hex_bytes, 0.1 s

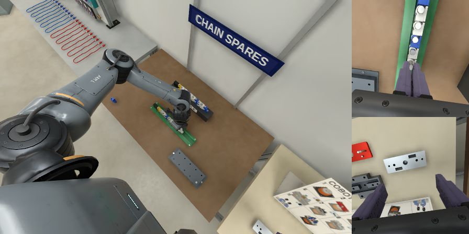R 464 734 -288, 0 100 0, -68 0 73, 94. L 22 832 261, 0 100 0, 72 0 69, 7. Base. Head 47 69. Camera 920, 0 93 36, 100 0 0

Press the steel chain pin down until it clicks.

800800800800800800000800800800800800800FFF800800800800800
